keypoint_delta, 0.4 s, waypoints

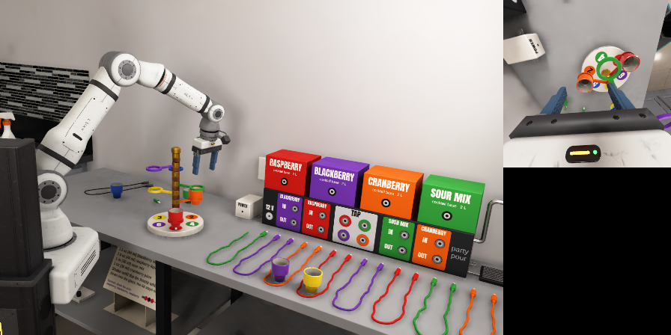R -156 431 1564, -12 99 10, -60 1 -80, 80. Base. Camera 1518, 1 26 97, 100 -5 0

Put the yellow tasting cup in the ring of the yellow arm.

R574519391519502486512501491 B500500500
